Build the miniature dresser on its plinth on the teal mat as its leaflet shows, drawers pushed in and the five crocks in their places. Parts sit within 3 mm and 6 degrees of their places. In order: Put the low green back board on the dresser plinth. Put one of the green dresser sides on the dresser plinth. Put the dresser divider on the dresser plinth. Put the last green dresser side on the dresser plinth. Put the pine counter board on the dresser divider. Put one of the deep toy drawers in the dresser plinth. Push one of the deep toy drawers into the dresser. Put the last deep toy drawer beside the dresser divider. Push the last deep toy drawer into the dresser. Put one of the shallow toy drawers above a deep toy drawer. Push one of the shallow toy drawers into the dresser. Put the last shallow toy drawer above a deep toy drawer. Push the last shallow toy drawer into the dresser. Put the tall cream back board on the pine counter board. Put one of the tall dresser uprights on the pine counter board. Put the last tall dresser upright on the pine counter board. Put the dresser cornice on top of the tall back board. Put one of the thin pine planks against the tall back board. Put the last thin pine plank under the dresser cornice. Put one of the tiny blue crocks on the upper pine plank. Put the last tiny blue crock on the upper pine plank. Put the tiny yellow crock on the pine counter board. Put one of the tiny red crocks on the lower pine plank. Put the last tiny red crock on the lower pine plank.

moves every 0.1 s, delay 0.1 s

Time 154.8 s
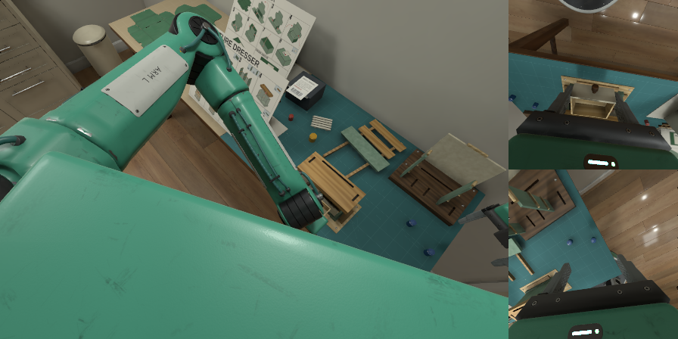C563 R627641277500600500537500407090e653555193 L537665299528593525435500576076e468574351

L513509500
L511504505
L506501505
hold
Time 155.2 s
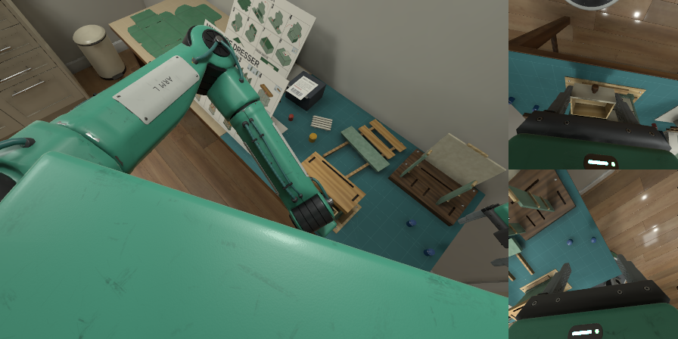C563 R627641277500600500537500407090e653555193 L542669300529593524435500576076e471576349

hold
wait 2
L500500500
L502500501
L502499501
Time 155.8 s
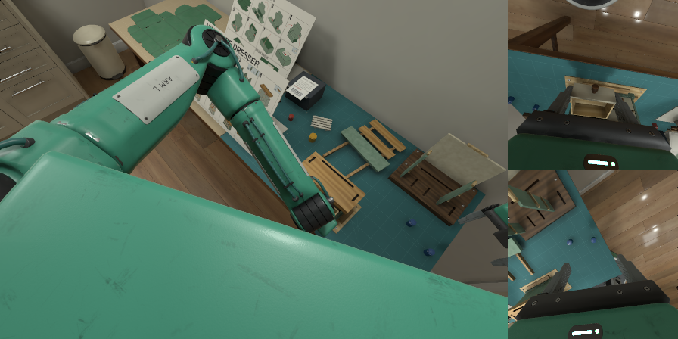C563 R627641277500600500537500407090e653555193 L542669301529593524435500576076e471576349

L502499502
L503499503
L503499503
L503499503
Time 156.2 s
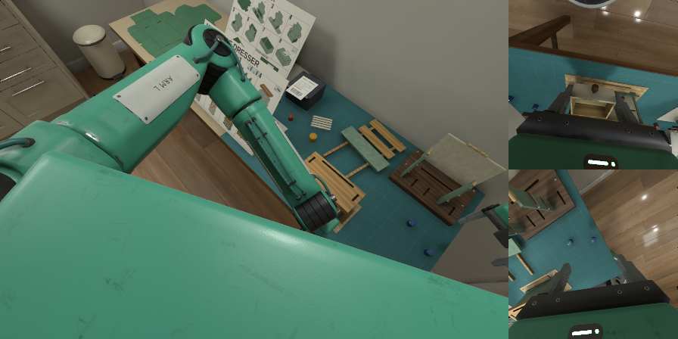C563 R627641277500600500537500407090e653555193 L544669302529593524435500576076e471575349

L503499502
L503498502
L502498502
hold
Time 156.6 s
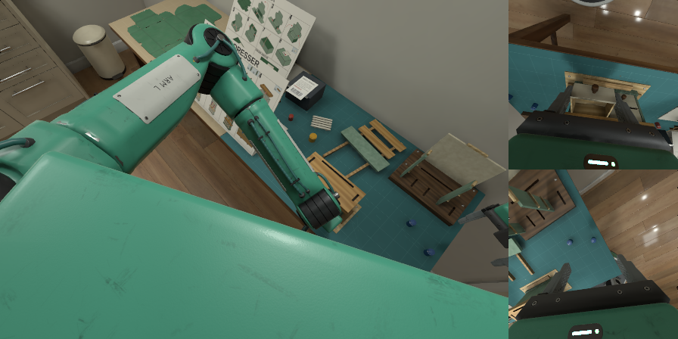C563 R627641277500600500537500407090e653555193 L546668303528593524435500576076e472575349

L499499500
hold
hold
L503499503
L508499508500500499500
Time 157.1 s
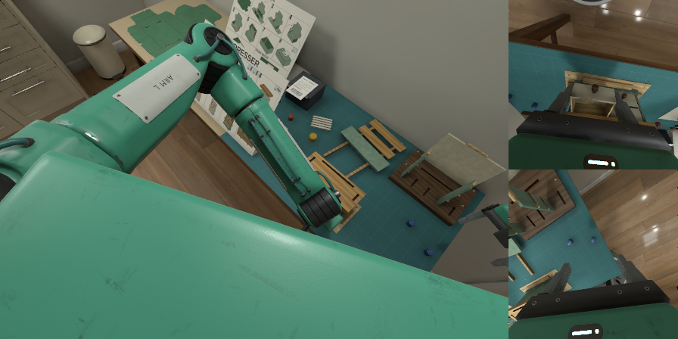C563 R627641277500600500537500407090e653555193 L546669303529593524435500576076e472575349

L511499510
L510498508
L505498504
hold
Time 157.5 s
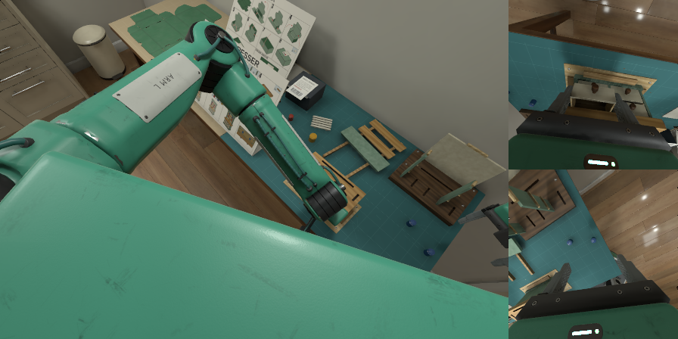C563 R627641277500600500537500407090e653555193 L550669307529593524435501576076e473574349

L499499500
hold
hold
hold
L499499499500500500514
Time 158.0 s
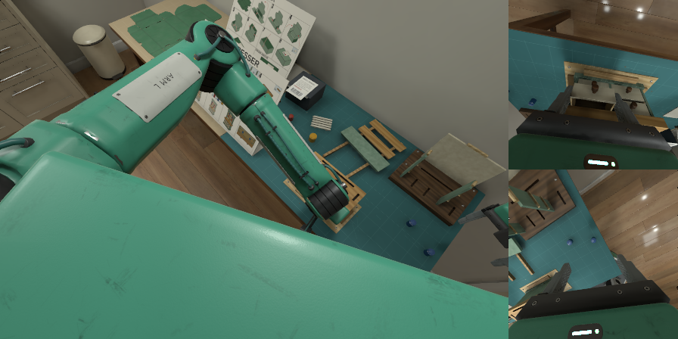C563 R627641277500600500537500407090e653555193 L551669307529593524435501576076e473574349

hold
hold
hold
L494499496499500501500
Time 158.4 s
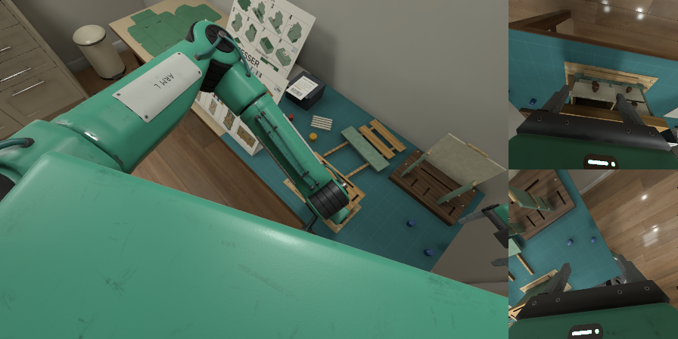C563 R627641277500600500537500407090e653555193 L551668307529593524435501576090e473574349

L487499488497500504500
L483499482496499505500
L486498478496499505500
L495498476497500504500
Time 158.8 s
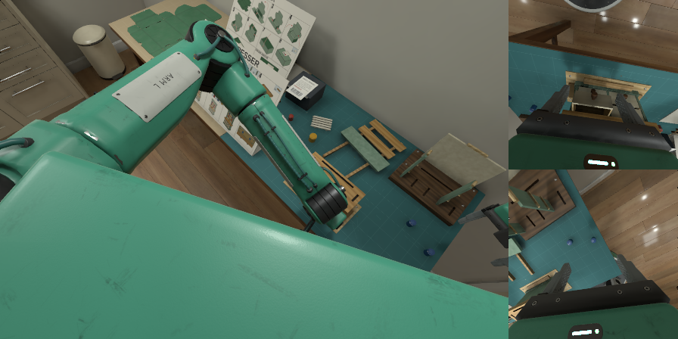C563 R627641277500600500537500407090e653555193 L545668301523595519434501575090e473574349

L506499475
L514500480500500501500
L516500489
L514499496
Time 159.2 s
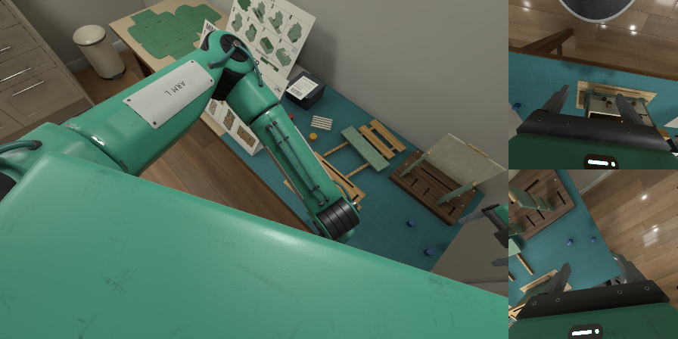C563 R627641277500600500537500407090e653555193 L550668293520596518434500575090e481576345

L511498502
L509499506
L508499507e504495499
L508499508
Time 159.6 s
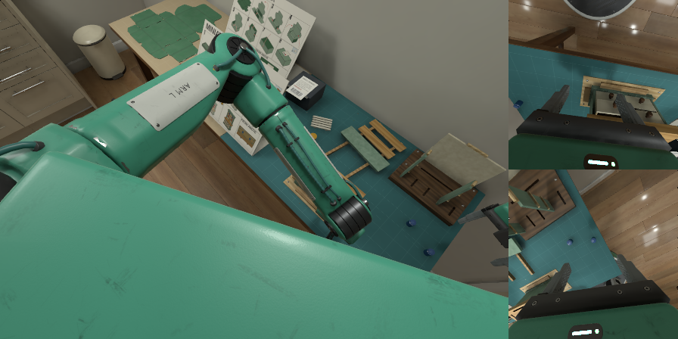C563 R627641277500600500537500407090e653555193 L555668295520596518434500575090e484575344

L508499507
L506499505
L502499503
hold
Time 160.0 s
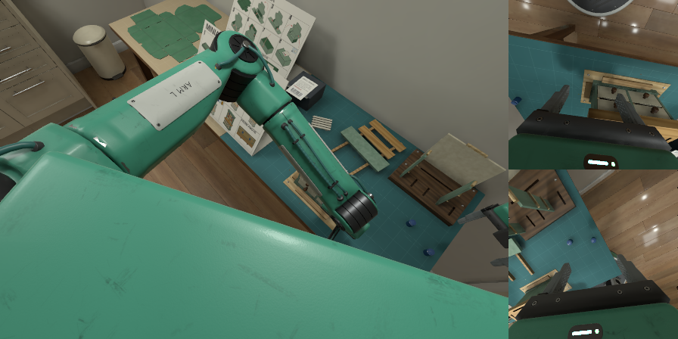C563 R626641277500600500537500407090e653555193 L558668297520596518434500575090e484575344

hold
hold
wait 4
R503498509500504500460 L491494496
R509497521500509500460 L482490493500498500500
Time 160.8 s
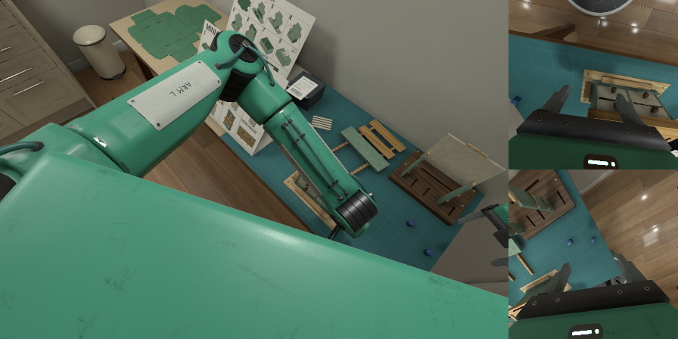C563 R627641278500600500536500407090e653556195 L557668297520596518434500575090e483574344

R515496534500515500460 L477491497499489500500
R519496544500522500463 L475494505499478501500
R522496551500528500500 L473495511499468501500
R524495553500532499500 L471496514498462501500
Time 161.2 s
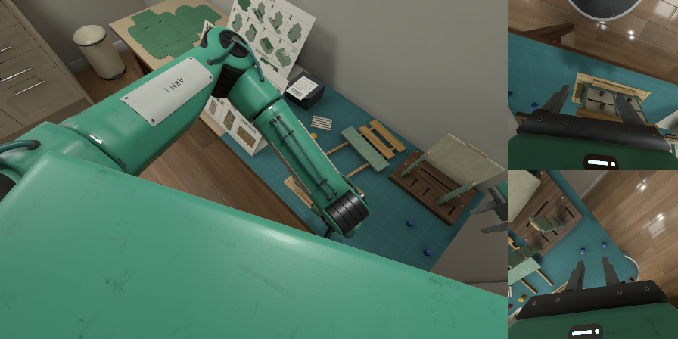C563 R634640294500600500509500400026e656561210 L548665298515596521418500558090e477576347

R524495553500534499500 L471496514498461501500
R524495553501535500500e499507547 L472496514498461501500
R524495553501534500500 L473497512498461500500
R525494553501532499500 L475497512498461500500
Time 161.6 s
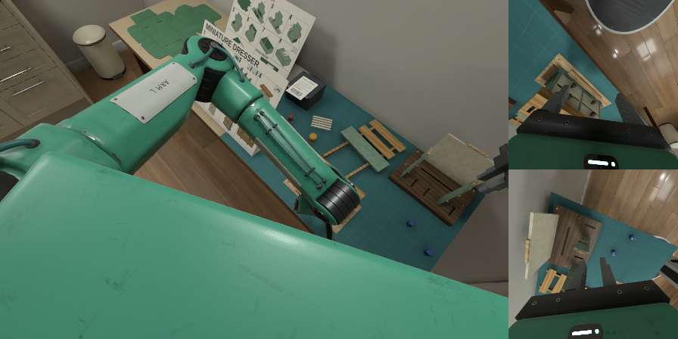C563 R646638318499600500458499409026e655564230 L535662304500597522400500501090e465582349

R523497548500527499500 L476497510498461500500e475512502
R521500542500521499500 L477497510498460499500e473510502
R517506532501514499500 L477497509498460499500
R514513523501507499500 L478497509498461498500
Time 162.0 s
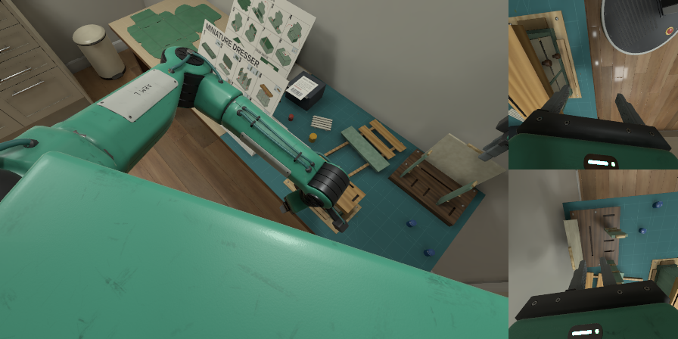C563 R656639338499600499428499431026e651567248 L525662309490598515418500443090e453588350

R512516514 L479496509499461498500
R509515508 L480497509499461498500
R504509503 L480497509499461498500
R501502500 L480497509499461498500
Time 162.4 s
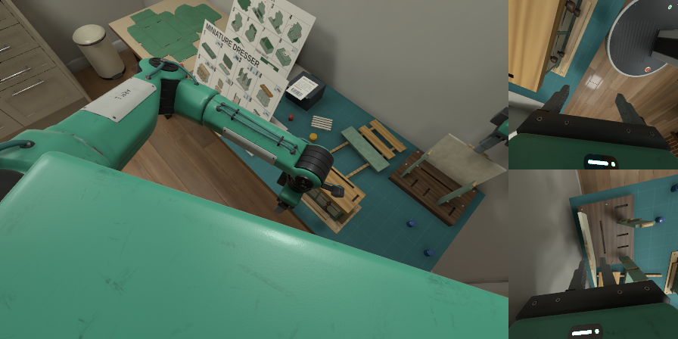C563 R661646344500600499425499433026e648570254 L517661313486599505465500406090e438594349

L480497509500461498500e468507496
L480497509501461498500e468506495
L481497509501460498500e467507493
L481497510501460497500e467506492
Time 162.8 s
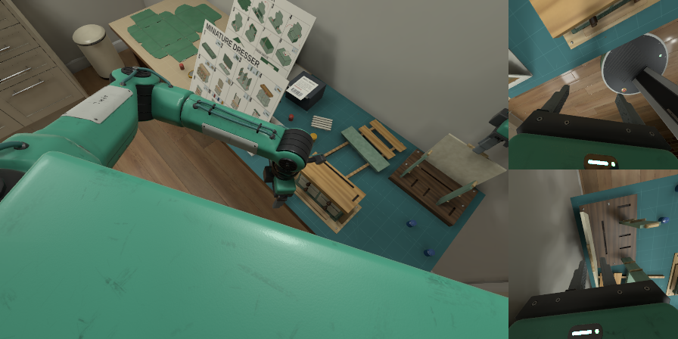C563 R661646345500600500425500433026e648570254 L508660318489599497525500403090e424597346

L481497511501461497500
L480497511501461498500
L480497511502461499500
L479497512503461499500
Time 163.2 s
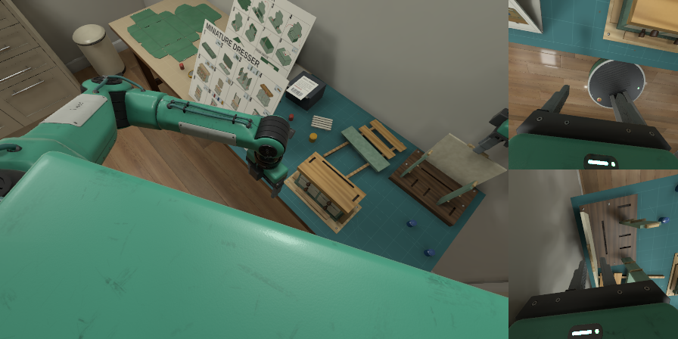C563 R661646345500600500426500433026e649570254 L500658323495600494576500435090e409599341

L479496513503461499500
L478496513502461499500
L476497513502461499500e472497488
L474497515503461500500
